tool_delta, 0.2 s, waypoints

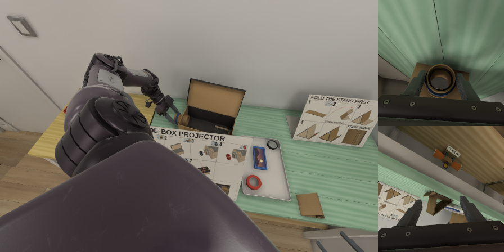R 507 704 4, -6 54 84, -86 40 -32, 76. L -73 693 557, 60 74 -31, 33 12 94, 62. Base. Head 54 54. Camera 1499, 0 81 59, 100 0 0

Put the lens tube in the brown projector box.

R500500500500500500500 L489500509500500500497 B500500500 E500500
